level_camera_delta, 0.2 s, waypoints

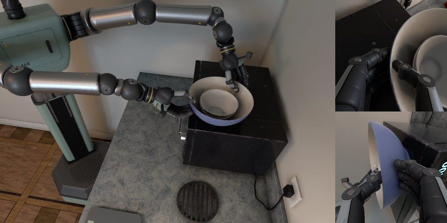R 100 589 588, 94 34 3, -34 93 -11, 19, tips 0 -19 145, 23 13 145, 0 18 146, -23 19 145. L 308 594 701, 33 75 -58, -78 -13 -61, 5, tips 0 10 144, 23 -6 147, 0 -12 147, -23 -1 143. Camera 964, 2 73 69, 100 -2 0

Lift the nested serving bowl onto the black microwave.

R500502499501500498502t500500500i500502500m500502500r500502500 L499500499501500500501t500500500i500500500m500500500r500500500
